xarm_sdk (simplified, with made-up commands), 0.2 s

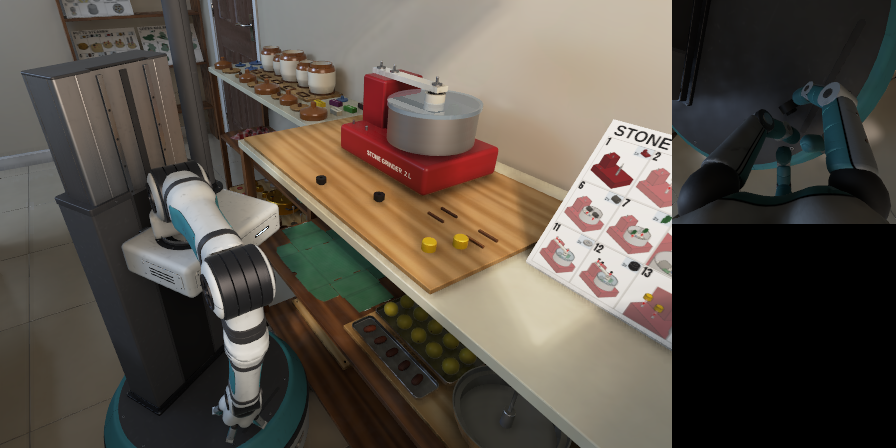R 179 -58 308, -42 28 -86, 72 -47 -51, 32, tips 0 18 123, 29 -10 146, 16 22 108, -16 22 108, -29 -9 146. Base. Camera 755 -560 1347, -41 75 -53, 88 48 0
arm.set_servo_cartesian([179.0, -58.5, 307.9, -149.6, 0.0, 56.8])
arm.set_gripper_position(170)
arm.move_thumb(0.0, 17.5, 123.4)
arm.move_index(29.0, -9.6, 146.2)
arm.move_middle(15.8, 22.0, 108.4)
arm.move_ring(-16.1, 21.5, 108.3)
arm.move_little(-28.8, -9.2, 146.2)
base.move(0.0, 0.0, 0.0)

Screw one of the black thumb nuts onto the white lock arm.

arm.set_servo_cartesian([178.6, -57.6, 299.4, -149.7, -0.2, 56.5])
arm.set_gripper_position(168)
arm.move_thumb(0.0, 17.2, 123.2)
arm.move_index(28.6, -9.6, 146.2)
arm.move_middle(16.4, 22.4, 108.4)
arm.move_ring(-16.1, 21.7, 108.2)
arm.move_little(-28.9, -9.3, 146.1)
